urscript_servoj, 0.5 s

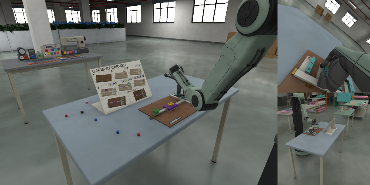R joints 22 23 81 -36 -86 63, 601 -332 873, 1 -5 -100, 3 -100 5, 12, tips 22 34 129, 24 77 127, 8 53 89, -13 49 79. Torso joints 692. Base. Camera -140 573 1387, 76 -52 -40, -56 -83 0
servoj([0.3813, 0.4043, 1.4135, -0.6247, -1.5026, 1.1004])
rq_move(227)
set_thumb([0.022, 0.034, 0.129])
set_index([0.024, 0.077, 0.127])
set_middle([0.008, 0.053, 0.089])
set_ring([-0.013, 0.049, 0.079])
set_torso([0.692])
set_base([0.000, 0.000, 0.0000])

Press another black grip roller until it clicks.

servoj([0.3823, 0.4075, 1.3762, -0.6170, -1.4842, 1.1101])
rq_move(223)
set_index([0.022, 0.082, 0.134])
set_ring([-0.014, 0.049, 0.078])
set_torso([0.691])
set_base([0.000, 0.000, 0.0002])
